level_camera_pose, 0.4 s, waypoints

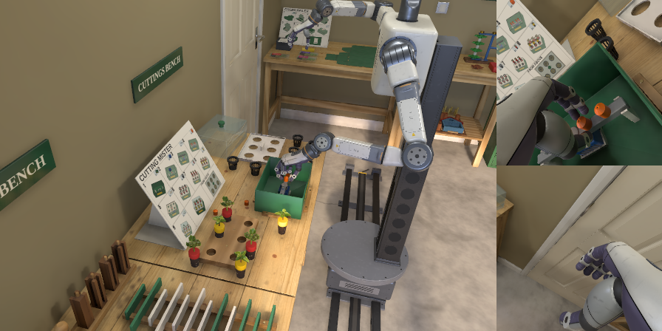R 275 590 2055, 0 100 0, -97 0 26, 65, tips 14 7 125, 21 87 125, 4 87 125, -12 88 122, -27 88 109. L 176 898 1312, -14 99 -7, 96 12 -26, 23, tips 15 -28 124, 25 -66 126, 6 -67 126, -10 -42 59, -22 -41 53. Base. Camera 1771, 1 54 84, 100 -2 0
R569648764500600500403500526065t500500500i500500500m500500500r500500500l500500500 L544725578486599493596512474023t500500500i500500500m500500500r500500500l500500500 B500500500

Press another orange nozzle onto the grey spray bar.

Rl500502500 L544719578486599493596512474024t500501500i499500500r500501506l501501505
